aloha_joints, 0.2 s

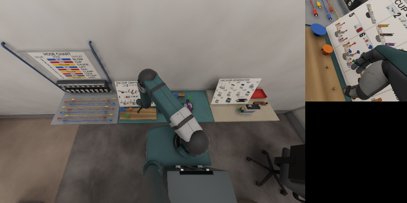R joints -36 73 105 -35 0, 455 301 91, 0 0 -100, 81 58 0, 42, tips 15 19 124, 24 75 126, 6 76 125. Torso joints 964. Head 0 62. Camera 4 173 1037, 47 0 -88, 0 -100 0
[-0.620, 1.270, 1.840, -0.610, -0.004, 0.43, 0.015, 0.019, 0.124, 0.024, 0.075, 0.126, 0.006, 0.076, 0.125, 0.964, 0.001, 1.083]

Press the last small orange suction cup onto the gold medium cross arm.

[-0.708, 1.315, 1.703, -0.522, 0.002, 0.43, 0.016, 0.019, 0.124, 0.024, 0.075, 0.125, 0.006, 0.076, 0.125, 0.964, 0.001, 1.082]
